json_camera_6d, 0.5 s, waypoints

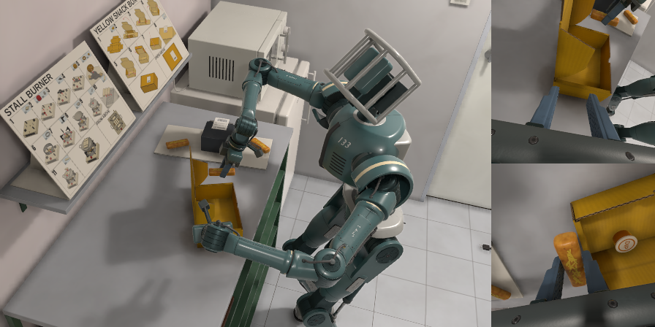R -81 27 1817, -39 73 57, 8 64 -76, 27. L -105 194 1524, -12 0 99, 99 -9 12, 40. Base. Camera 1308, 5 -76 -64
{"right": {"position": [-0.081, 0.027, 1.817], "rotation": [0.918, 0.254, 0.305, 0.077, 0.640, -0.765], "gripper": 0.027}, "left": {"position": [-0.105, 0.194, 1.524], "rotation": [-0.088, -0.996, -0.013, 0.988, -0.089, 0.123], "gripper": 0.040}, "base": [0.000, 0.000, 0.000]}

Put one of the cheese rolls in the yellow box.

{"right": {"position": [-0.097, 0.103, 1.795], "rotation": [0.908, 0.204, 0.365, 0.160, 0.637, -0.754], "gripper": 0.025}, "left": {"position": [-0.105, 0.193, 1.524], "rotation": [-0.087, -0.996, -0.013, 0.988, -0.088, 0.123], "gripper": 0.040}, "base": [0.000, 0.000, 0.000]}
